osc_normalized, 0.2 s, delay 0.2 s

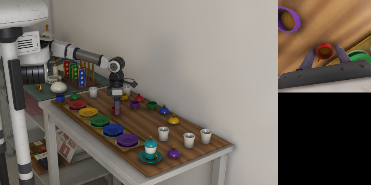R 650 48 796, -1 0 -100, -50 -87 0, 62. Base. Camera -272 -1380 1555, 55 75 -37, 81 -59 1

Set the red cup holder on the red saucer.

[0.000, 0.000, 0.000, 0.000, 0.000, 0.000, 0.20, 0.000, 0.000, 0.000]
